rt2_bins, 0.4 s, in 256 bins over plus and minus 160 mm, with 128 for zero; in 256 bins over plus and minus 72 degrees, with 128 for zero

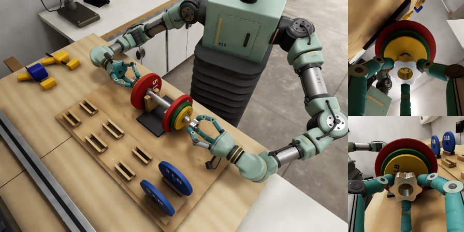R 414 -310 104, 26 96 0, 69 -19 -70, 45, tips 0 -32 145, 26 15 145, -25 15 145. L 499 9 106, -27 -96 0, 94 -26 21, 45, tips 0 30 146, 28 -16 146, -25 -16 146. Base. Camera 910 119 738, -53 -26 -81, -45 89 1

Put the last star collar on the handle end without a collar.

0 128 128 128 128 128 128 201 128 128 128 129 127 128 128 128 128 128 127 128 128 128 128 201 128 128 128 128 128 128 128 128 128 128 128 128
